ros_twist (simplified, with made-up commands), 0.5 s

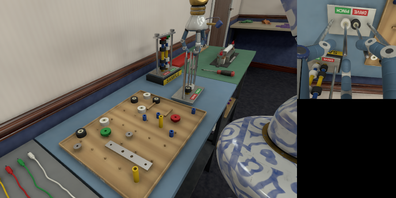R 461 -298 999, 0 0 -100, 40 92 0, 39, tips 0 -29 146, 23 13 146, -24 13 146. Base. Camera 184 442 1220, 50 -69 -52, -82 -57 -4

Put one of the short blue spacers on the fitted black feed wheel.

twist: {linear: {x: -0.080, y: 0.154, z: 0.086}, angular: {x: 0.00, y: 0.00, z: -0.36}}
gripper: {position: 0.043}
thumb: {thumb_x: 0.000, thumb_y: -0.003, thumb_z: 0.000}
index: {index_x: 0.000, index_y: 0.000, index_z: 0.000}
middle: {middle_x: 0.000, middle_y: 0.000, middle_z: 0.000}
cmd_vel: {linear: {x: 0.000, y: 0.000}, angular: {z: 0.000}}
